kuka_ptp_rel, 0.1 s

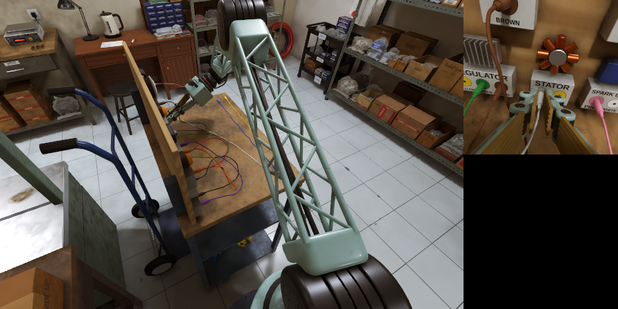R joints 14 67 69 58 79 44, 970 53 925, -2 86 -51, 100 2 0, 10. Torso joints 155. Camera 51 172 1585, 61 -31 -73, -46 -89 0

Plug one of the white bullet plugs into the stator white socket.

GRIP(0.0)
